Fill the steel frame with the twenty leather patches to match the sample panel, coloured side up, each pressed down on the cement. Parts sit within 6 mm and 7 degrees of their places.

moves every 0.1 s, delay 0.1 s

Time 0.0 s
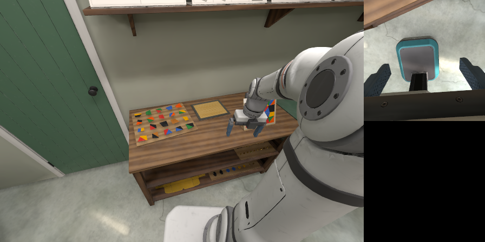C544 R567621350501600500600499496110e542518274

hold
B501500496
B505500485
B511500468
R501501501 B516499449
B519499430
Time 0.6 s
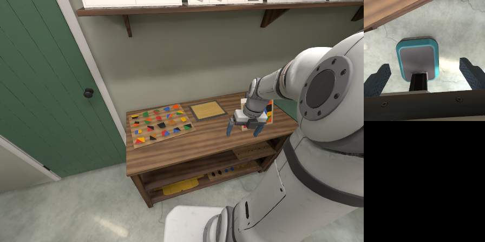C544 R567621350501600500600499496110e541518273

R501500500 B522498416
B525497405
R502500500 B526497399
B525497397
B524495402
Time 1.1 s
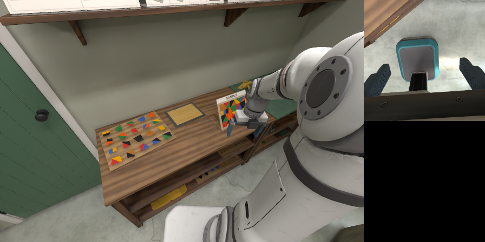C544 R567621350501600500600499496110e541518272

B522493414
B517494429
B511493447
R498499499 B507489474
hold
